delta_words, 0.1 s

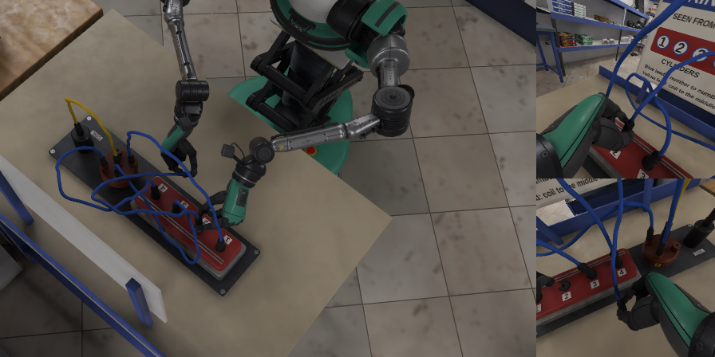R -55 1476 669, 46 75 -47, -89 42 -19, 3, tips 16 35 124, 16 60 125, 7 45 62, -10 43 55, -22 42 50. L -20 1417 518, -75 64 -16, -21 0 98, 4, tips 15 -34 124, 15 -61 127, 6 -45 62, -10 -43 56, -22 -42 51. Base. Camera 1559, 9 91 41, 100 -10 0

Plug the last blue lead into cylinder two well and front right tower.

R right 0 close 3t500512496i503488496m500500500r500500500l500500500 L right 0 tipaway 0 close 4t501484494i503518494m500500501r500500500l500500500 B500500500
